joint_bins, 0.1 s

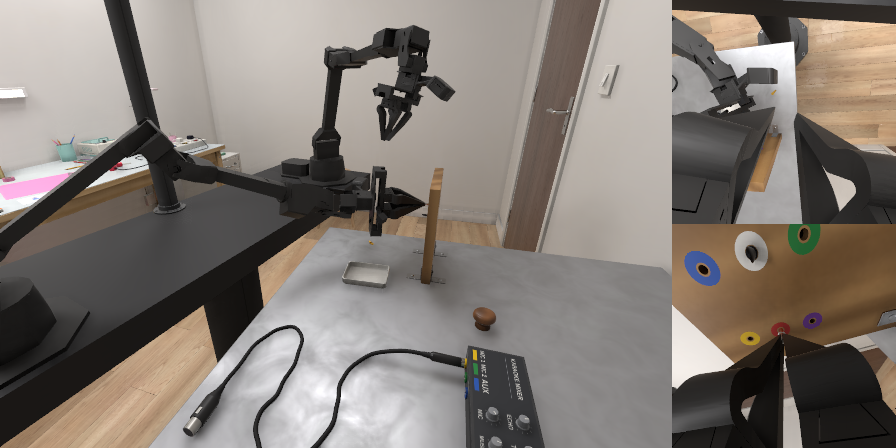R joints 61 58 57 -123 37 42, 506 121 932, 86 51 -4, -5 0 -100, 1. L joints 33 20 65 14 101 26, 401 194 1056, -20 -15 -97, 13 98 -18, 20. Camera 683 -535 1188, -46 78 -42, 87 50 -3

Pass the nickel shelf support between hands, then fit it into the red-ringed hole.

128 128 128 126 127 129 0 128 128 128 128 128 128 76
